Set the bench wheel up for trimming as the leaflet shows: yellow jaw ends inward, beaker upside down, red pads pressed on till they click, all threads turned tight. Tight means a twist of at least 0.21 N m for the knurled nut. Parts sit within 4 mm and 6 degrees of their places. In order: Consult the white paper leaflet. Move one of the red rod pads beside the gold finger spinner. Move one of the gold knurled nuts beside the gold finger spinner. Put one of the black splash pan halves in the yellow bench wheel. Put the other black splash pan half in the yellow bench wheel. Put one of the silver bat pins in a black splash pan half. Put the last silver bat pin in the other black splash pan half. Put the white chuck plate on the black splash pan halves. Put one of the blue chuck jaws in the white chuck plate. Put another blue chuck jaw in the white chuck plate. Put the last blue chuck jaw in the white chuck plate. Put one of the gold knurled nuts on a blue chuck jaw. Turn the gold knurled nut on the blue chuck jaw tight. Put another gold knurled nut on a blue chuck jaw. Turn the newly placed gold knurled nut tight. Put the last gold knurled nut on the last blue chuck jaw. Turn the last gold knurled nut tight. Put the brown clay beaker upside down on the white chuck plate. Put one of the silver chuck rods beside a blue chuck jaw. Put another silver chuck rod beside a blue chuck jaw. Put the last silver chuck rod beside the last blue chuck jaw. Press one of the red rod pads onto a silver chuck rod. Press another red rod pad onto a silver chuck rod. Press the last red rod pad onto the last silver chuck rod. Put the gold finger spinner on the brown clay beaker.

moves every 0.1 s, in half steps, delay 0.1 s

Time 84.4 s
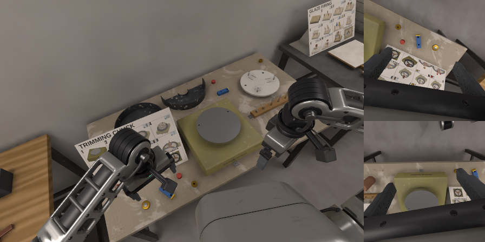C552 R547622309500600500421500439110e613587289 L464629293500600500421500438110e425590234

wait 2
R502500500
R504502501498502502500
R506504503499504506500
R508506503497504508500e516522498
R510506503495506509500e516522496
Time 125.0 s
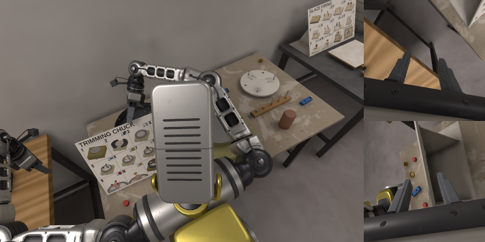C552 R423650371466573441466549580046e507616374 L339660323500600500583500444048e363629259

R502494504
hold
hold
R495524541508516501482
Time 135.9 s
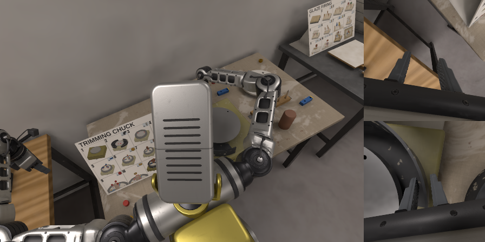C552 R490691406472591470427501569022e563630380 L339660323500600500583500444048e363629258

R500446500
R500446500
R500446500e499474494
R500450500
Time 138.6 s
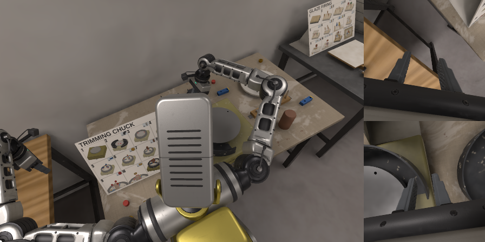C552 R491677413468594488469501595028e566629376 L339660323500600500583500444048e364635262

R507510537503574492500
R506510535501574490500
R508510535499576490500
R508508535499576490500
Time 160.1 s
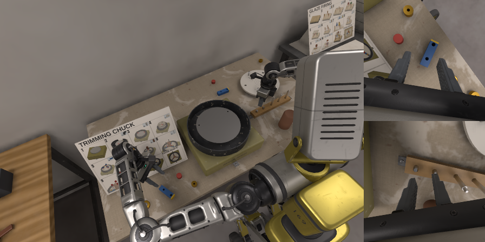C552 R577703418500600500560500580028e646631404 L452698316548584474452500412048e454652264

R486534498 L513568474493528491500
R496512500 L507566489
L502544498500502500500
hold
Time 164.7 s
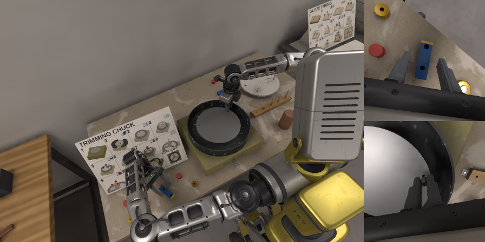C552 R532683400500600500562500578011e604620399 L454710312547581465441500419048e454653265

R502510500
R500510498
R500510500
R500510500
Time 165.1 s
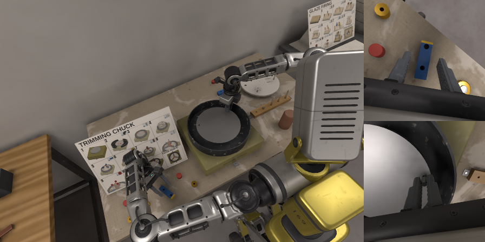C552 R532685399500600500562500578011e604620399 L454710312547581465441500419048e454653265

R500510500
R500510500
R500508500
hold
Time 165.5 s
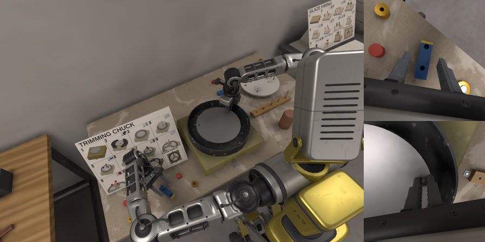C552 R532686399500600500562500578011e604621399 L454710312547581465441500419048e454653265

hold
R500500500
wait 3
R500500500500500500513
hold
hold
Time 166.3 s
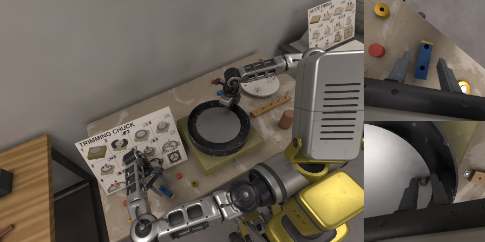C552 R533686399500600500562500578024e604621399 L454710312547581465441500419048e454653265

hold
R500488500
R500458500
R506436501500500500504
R519438506502500502500
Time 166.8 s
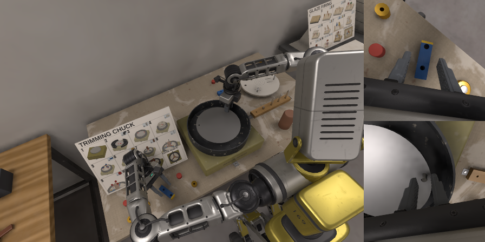C552 R533679399500600500562500578028e605618398 L454710312547581465441500419048e454653265

R534460516
R558488525502500504500
R574512531505498507500
R585526536507498509500
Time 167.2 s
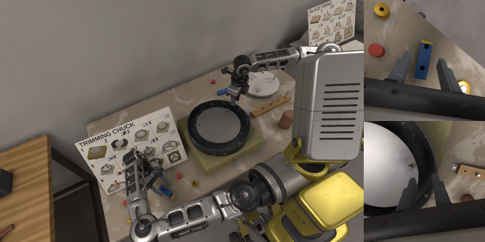C552 R544675404496600503562500579028e618616400 L454710312547581465441500419048e454653265

R589532537507500507500
R590532539505500507500e601518501
R590532539505500507500
R589532537507498507500
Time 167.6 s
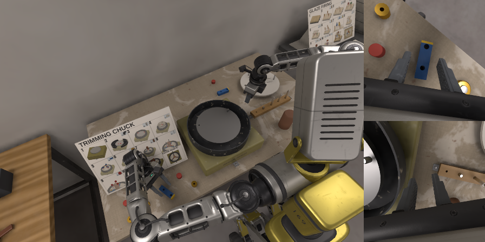C552 R563682412490599507562500579028e640621401 L454710312547581465441500419048e454653265

R589534537507498507500
R585534536507500507500
R574540531505500505500
R557554523502500504500
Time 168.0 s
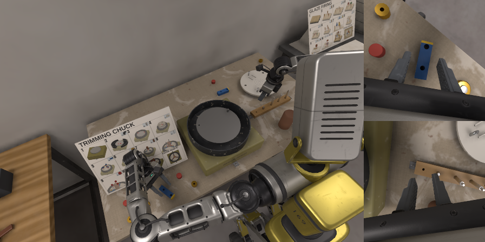C552 R581689420484598512561500579028e660630397 L454710312547581465441500419048e454653265

R536568516e531530492
R517580506e510524503
R504570501502500500500e497520508
R500540500
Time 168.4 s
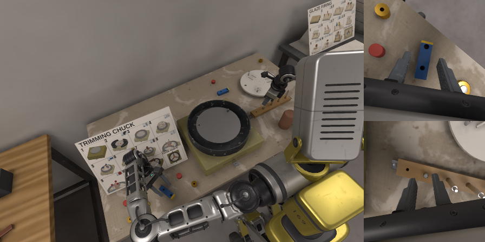C552 R586705422484598513561500579028e663636397 L454710312547581465441500419048e454653265

hold
hold
R498520502
R499540504
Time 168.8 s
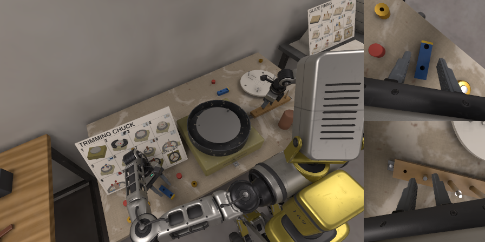C552 R586707422483598513561500579028e663637398 L454710312547581465441500419048e454653265

R498536502
R500518500
R500506500
hold
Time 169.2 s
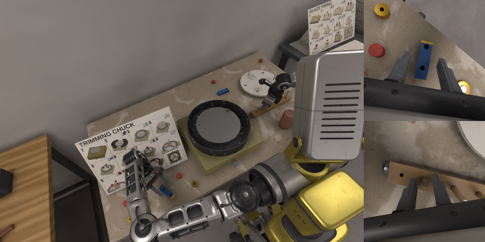C552 R586713422483598513561500579028e662638399 L454710312547581465441500419048e454653265

hold
R500500500500500500472
hold
hold
hold
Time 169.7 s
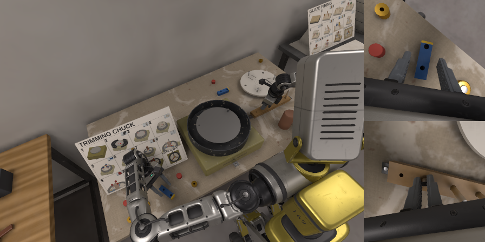C552 R586713422483598513561500579011e662639399 L454710312547581465441500419048e454653265

R500476500
R500432502
R498396502
R500388500e506460483
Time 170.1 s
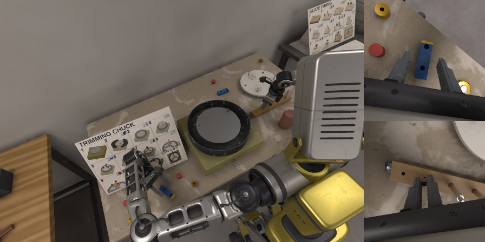C552 R586703422483598513561500579011e664635397 L454710312547581465441500419048e454653265

R498392498e500460486
R491398495e491462491
R472416487e476460499
R447442478
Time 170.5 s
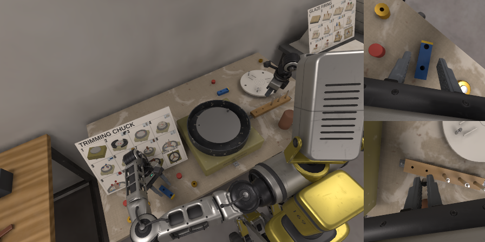C552 R584681422483598513561500579011e662627395 L454710312547581465441500419048e454653265

R425466467
R408484459
R400492456
R398494456e405466512
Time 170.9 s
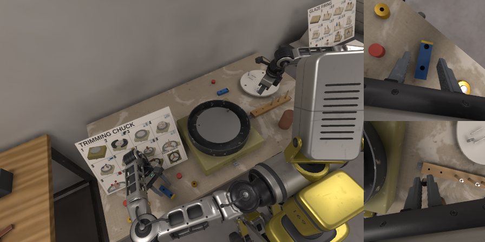C552 R568674414484598513561500579011e645619399 L454710312547581465441500419048e454653265

R398494454e402468504
R398494454e401476498
R398496454e399484495
R398494456e400488488
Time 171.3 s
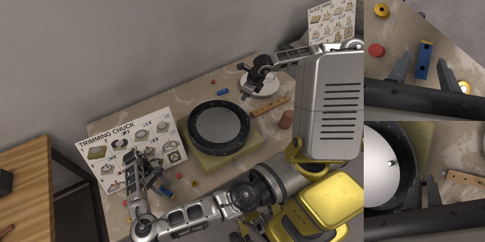C552 R546673405484598513561500579011e624614399 L454711312547581465441500419048e454653265

R398494456500502502500e399490482
R398494454
R400494454
R400494456
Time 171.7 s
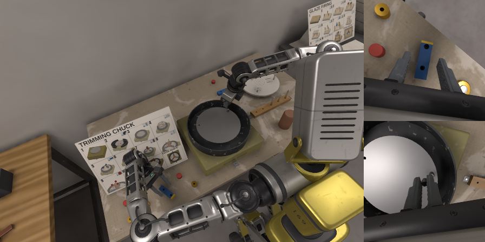C552 R524671395484598513562500579011e602613394 L454710312547581465441500419048e454653265

R398494456
R400494456
R413504463
R432516472
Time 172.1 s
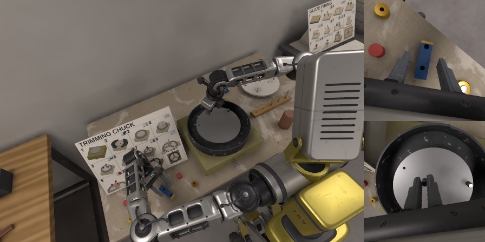C552 R502670385484598513562500579011e581617384 L454710312547581465441500419048e454653265

R458532483
R481546494
R496544500
hold
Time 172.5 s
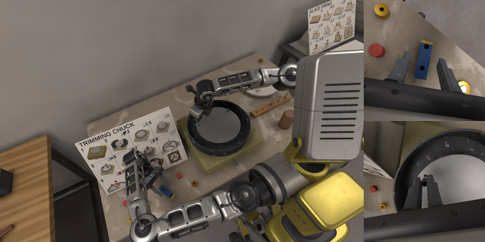C552 R495678382483598513562500579011e576621381 L454710312547581465441500419048e454653265

hold
R500500500
R500500500
R500502500
R500506500
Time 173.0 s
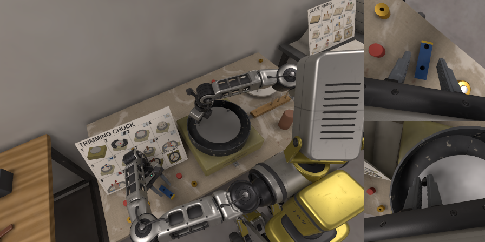C552 R495680382483598513562500579011e576622382 L454710312547581465441500419048e454653265

R500512500
R500512500
R500512500
R500510500
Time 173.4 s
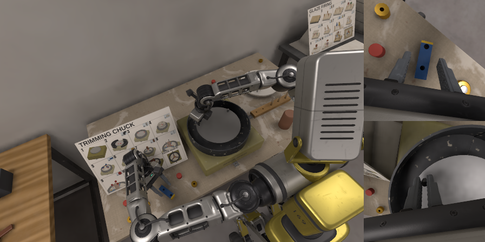C552 R495682382483598513562500579011e575623382 L454710312547581465441500419048e454653265

R500512500
R500512500
R500512500
R500510500
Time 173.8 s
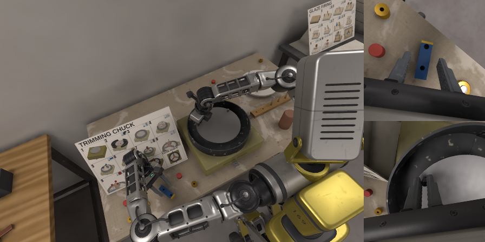C552 R495685382483598513562500579011e575624382 L454710312547581465441500419048e454653265

R500508500
hold
hold
R500500500
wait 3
R500500500500500500513
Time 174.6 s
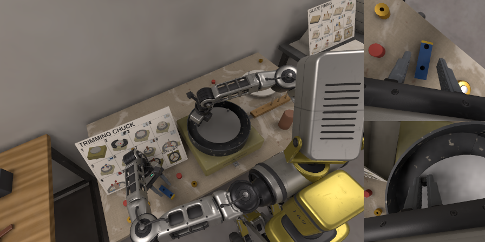C552 R495685382483598513562500579011e575624383 L454710312547581465441500419048e454653265

hold
hold
hold
R500490500
R502466502
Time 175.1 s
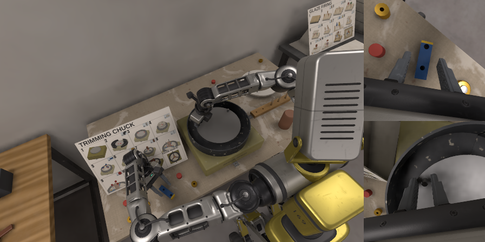C552 R495684382483598513562500579024e575624382 L454710312547581465441500419048e454653265

R511450511498500498504
R534458528498498498500
R556476545498496496500
R574492557498494496500
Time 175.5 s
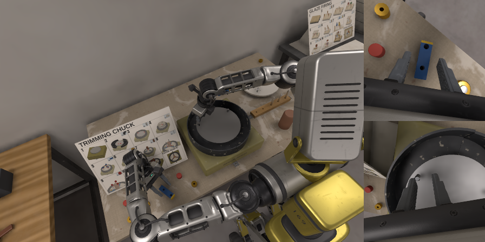C552 R501676388484598512561500580028e582620386 L454710312547581465441500419048e454653265

R583500564497492494500
R587502568497492494500
R589502567495492495500
R587504568495492495500
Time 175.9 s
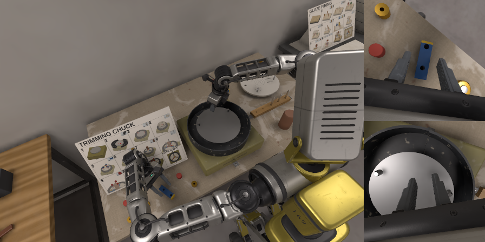C552 R519676402487599509556500583028e599619397 L454710312547581465441500419048e454653265

R587504568497492494500
R587504568497492494500
R587502568497492494500e569506518
R587502568497494492500e566506512
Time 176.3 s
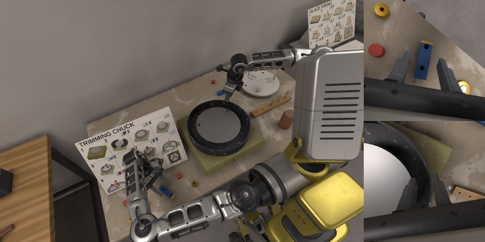C552 R538677416490599506551500586028e615621402 L454710312547581465441500419048e454653265

R587502568497494494500e562510510
R587504570497492494500
R587502570497492494500
R587502568497492494500
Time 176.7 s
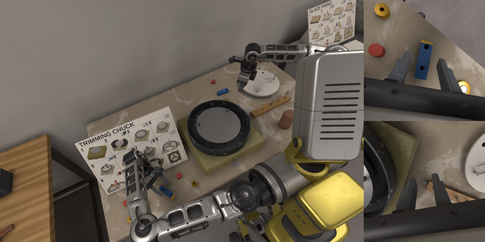C552 R557677431494600503546500589028e628624404 L454710312547581465441500419048e454653265

R587502568497492494500
R587502568497494494500
R585506566497494494500
R578516561499492494500
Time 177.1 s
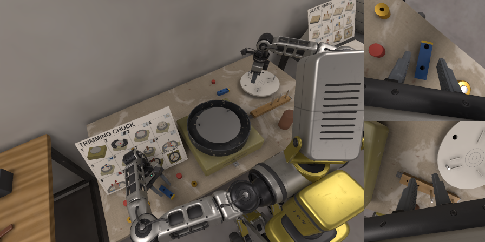C552 R575678445497600500541501591028e637628405 L454710312547581465441500419048e454653265

R563530551499492494500e516514502
R540554533
R520580518
R509596507
